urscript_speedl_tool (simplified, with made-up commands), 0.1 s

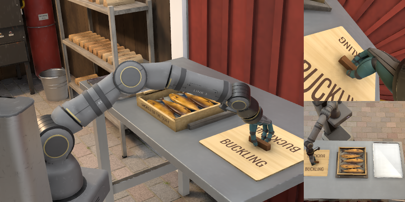R 307 644 1095, 0 100 0, 86 0 51, 20, tips 13 23 105, 18 56 105, 3 56 105. Base. Camera 1525, -2 41 91, 100 5 0

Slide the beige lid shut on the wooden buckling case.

speedl(in_tool([0.000, 0.000, 0.000, 0.00, 0.00, 0.00]), a=5)
rq_move(216)
set_thumb([0.001, 0.019, 0.000])
set_index([0.000, -0.012, 0.000])
set_middle([0.000, -0.011, 0.000])
set_base([0.000, 0.000, 0.00])
